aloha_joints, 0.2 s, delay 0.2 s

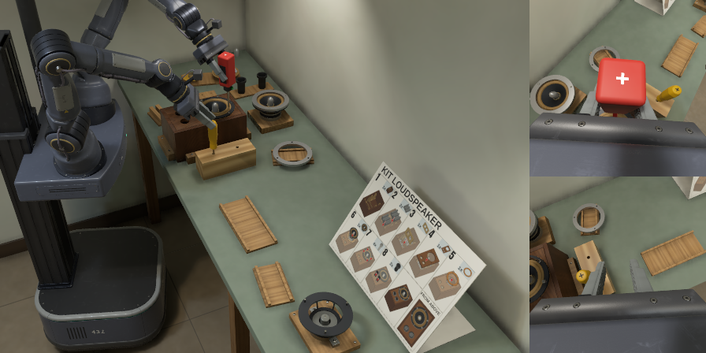R joints 10 8 29 122 112 -32 64, 476 -172 1052, 65 1 -76, 1 -100 -1, 36. L joints 28 33 63 104 119 -36 19, 539 44 1085, 55 -44 -71, -64 -77 -1, 42. Torso joints 514. Base. Camera 502 -1731 2109, 7 77 -63, 100 -9 0
[0.493, 0.574, 1.101, 1.812, 2.075, -0.620, 0.336, 0.38, 0.181, 0.137, 0.503, 2.132, 1.958, -0.556, 1.110, 0.33, 0.514, 0.000, 0.000, 0.000]

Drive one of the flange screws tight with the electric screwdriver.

[0.490, 0.581, 1.084, 1.819, 2.059, -0.607, 0.346, 0.29, 0.181, 0.137, 0.504, 2.130, 1.961, -0.557, 1.106, 0.33, 0.514, 0.000, 0.000, 0.000]
